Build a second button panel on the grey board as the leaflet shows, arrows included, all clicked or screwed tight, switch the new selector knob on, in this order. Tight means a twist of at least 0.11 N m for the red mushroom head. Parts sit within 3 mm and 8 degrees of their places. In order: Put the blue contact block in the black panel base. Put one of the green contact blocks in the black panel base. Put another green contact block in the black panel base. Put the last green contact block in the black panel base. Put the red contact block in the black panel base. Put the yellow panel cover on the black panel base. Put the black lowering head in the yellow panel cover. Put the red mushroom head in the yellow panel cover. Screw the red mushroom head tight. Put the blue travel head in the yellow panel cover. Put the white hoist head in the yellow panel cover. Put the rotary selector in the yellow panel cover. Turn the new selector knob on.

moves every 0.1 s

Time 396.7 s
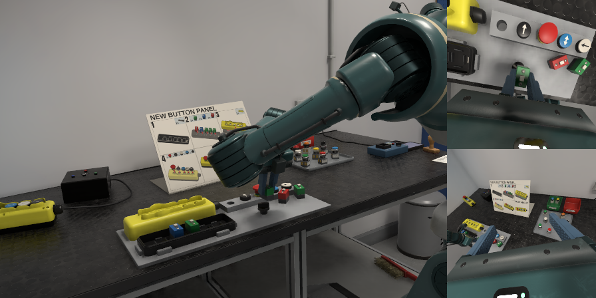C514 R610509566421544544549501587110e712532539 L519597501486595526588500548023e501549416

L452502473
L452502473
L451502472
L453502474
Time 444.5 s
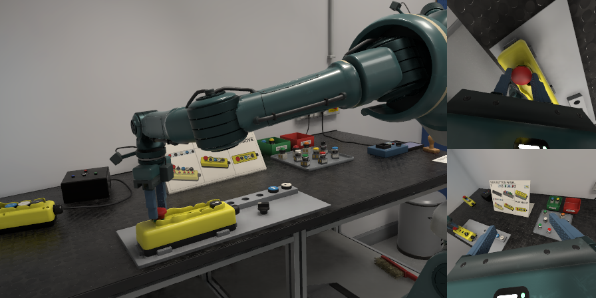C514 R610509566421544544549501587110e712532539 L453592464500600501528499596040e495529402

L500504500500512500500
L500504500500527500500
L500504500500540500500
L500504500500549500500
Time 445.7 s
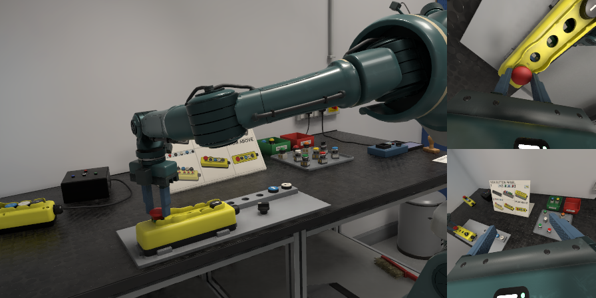C514 R610509566421544544549501587110e712532539 L453592464500600501582500442040e494527402

L500502499500555501500
L500502500500555501500
L500502500500555500500
L500502500500555500500
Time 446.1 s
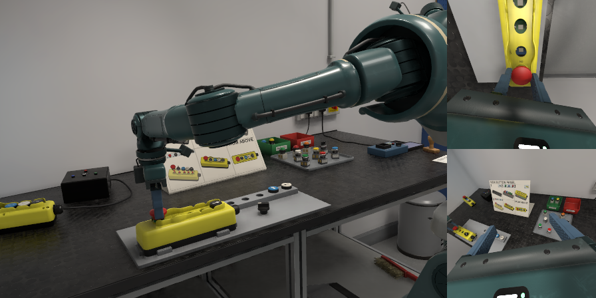C514 R610509566421544544549501587110e712532539 L453592464500600500516501401040e494527402

L500502499500555500500
L500501499500553500500
L500501499500545500500
L500501499500535500500
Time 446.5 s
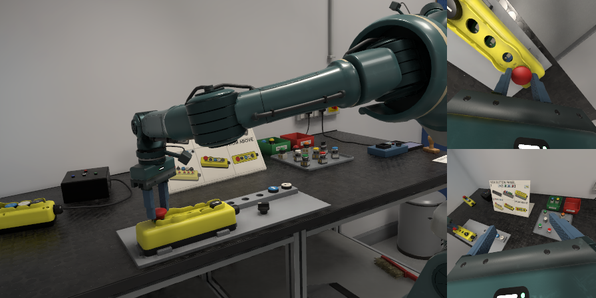C514 R610509566421544544549501587110e712532539 L453592464499600500445500416040e494527402

L500501499500519500500
L500501499500507500500
hold
hold
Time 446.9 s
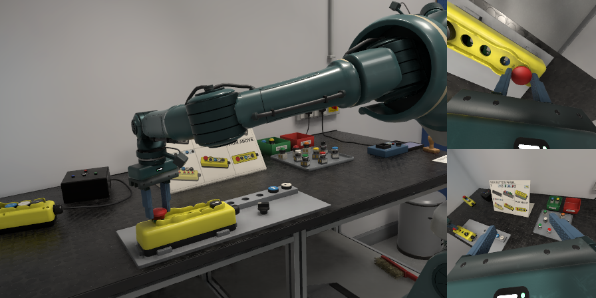C514 R610509566421544544549501587110e712532539 L453592464499600501431500427040e494527401

L500501500500500500510
L500501500500500500508
hold
hold
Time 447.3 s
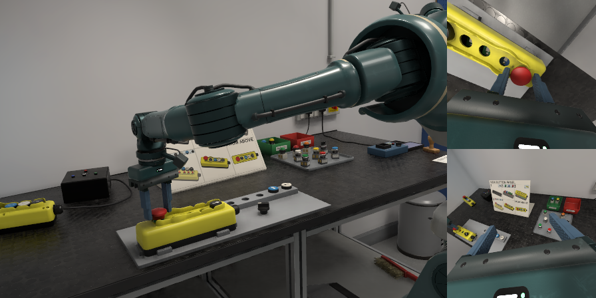C514 R610509566421544544549501587110e712532539 L453593464499600500431500427048e494527401

L500500500500498500500
L500500500500488500500
L500500500500476500500
L500500500500464500500
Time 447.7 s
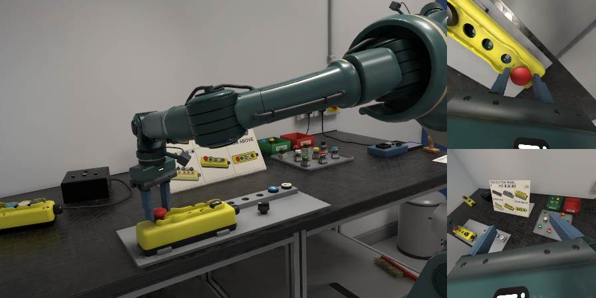C514 R610509566421544544549501587110e712532539 L453593464499600500450500413048e494527401

L500500500500454500500e500497500
L500499501501450500500
L500499501501449500500
L500500500500449500500
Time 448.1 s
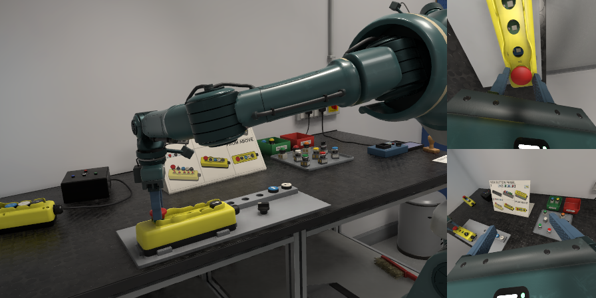C514 R610509566422544544549501587110e712532539 L453592464499600501521501402048e494527401

L500500500500449500500
L500500500500449500500
L500500500500448500500
L500500500500449500500
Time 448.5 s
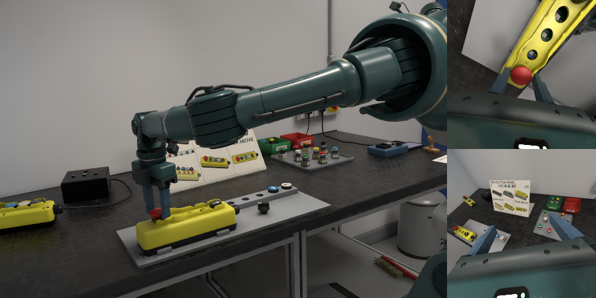C514 R610509566421544544549501587110e712532539 L453593464499600500582501443048e494527401

L500500500500449500500
L500500500501449500500
L500500500501449500500
L499500500500449500500
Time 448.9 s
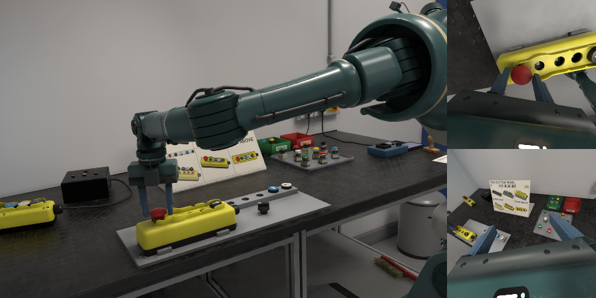C514 R610509566421544544549501587110e712532539 L453592464499600501599500513048e495528401

L499500500500449500500
L500500501500449500500
L500500500500448500500e499498501
L500500500500449500500
